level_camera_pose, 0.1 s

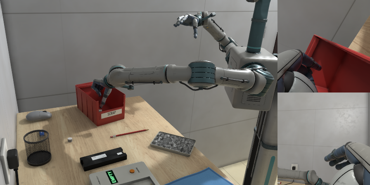R 255 189 1339, -20 55 -81, -79 -59 -20, 93, tips 15 -10 122, 21 103 119, 4 105 123, -13 105 119, -28 101 98. L -175 493 1130, -42 90 8, 31 23 -92, 63, tips 15 8 123, 16 -102 119, 6 -38 92, -9 -32 78, -18 -32 70. Camera 576, 1 38 93, 100 -3 0
R564547585480555419421441480093t500500500i500500500m500500500r500500500l500500500 L456623532458590508531523408063t500500500i500500500m500500500r500500500l500500500

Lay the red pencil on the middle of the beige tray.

L456623532458590508531523408065t500502500i500499500m500501495r500500499
